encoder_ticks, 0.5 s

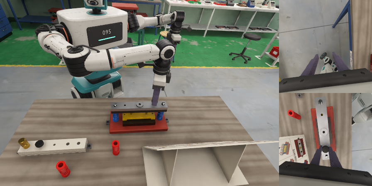R joints 94 3 -85 68 -88 96 -154, 504 23 162, 0 0 -100, -63 77 0, 28. L joints 127 102 -107 130 -83 109 -95, 270 420 179, 0 0 -100, 81 -58 0, 60. Torso joints 392. Base. Camera 804 -397 643, -53 54 -66, 67 74 7
3114,2086,1080,2822,1043,3140,291,28,3491,3205,834,3532,1108,3292,970,60,392,0,0,2048

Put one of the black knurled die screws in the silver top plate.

3109,2087,1077,2824,1040,3135,291,19,3491,3204,834,3532,1108,3292,970,60,392,0,0,2048
